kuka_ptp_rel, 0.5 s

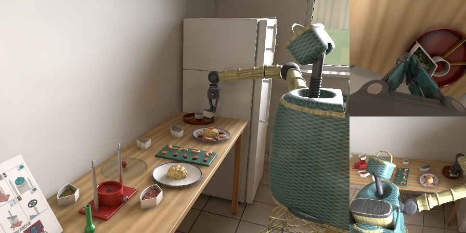R joints 144 70 29 90 -74 -82 91, 685 -661 86, 0 -1 -100, 99 16 0, 5. Torso joints 455. Base. Camera 35 1391 717, 40 -87 -30, -91 -42 0

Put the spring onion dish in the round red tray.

PTP_REL {A1 -1.69, A2 -0.13, A3 -1.01, A4 0.45, A5 -0.31, A6 2.75, A7 0.31}
GRIP(0.0)
